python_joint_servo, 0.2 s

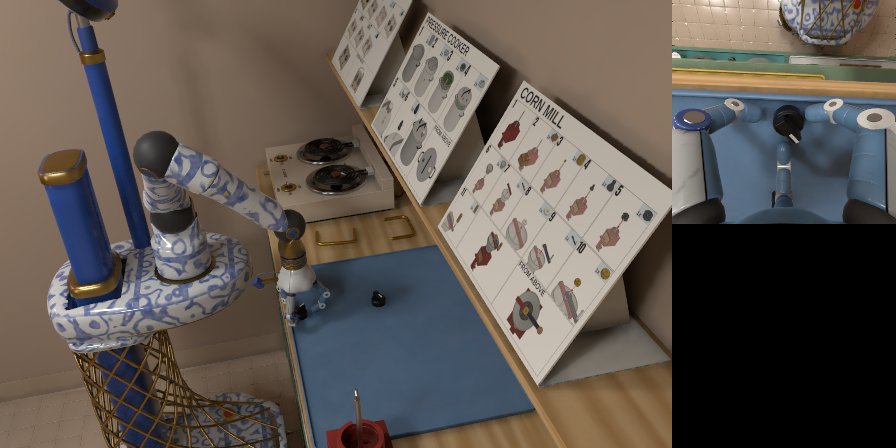R joints 91 39 62 128 -51 44 -57, 332 -222 17, 0 1 -100, 45 89 1, 51, tips 0 -34 134, 29 17 134, -29 16 134. Torso joints 551. Base. Camera 263 -1512 1034, 11 85 -52, 98 -18 -8
arm.servo_j([1.595, 0.677, 1.084, 2.237, -0.897, 0.775, -0.987])
arm.gripper.move(0.051)
arm.move_thumb(0.000, -0.034, 0.134)
arm.move_index(0.029, 0.017, 0.134)
arm.move_middle(-0.029, 0.016, 0.134)
torso.move(0.551)
base.move(0.000, 0.000, 0.000)

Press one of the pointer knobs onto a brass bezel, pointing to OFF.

arm.servo_j([1.573, 0.688, 1.054, 2.242, -0.924, 0.755, -0.966])
arm.move_index(0.030, 0.016, 0.135)
arm.move_middle(-0.030, 0.016, 0.135)
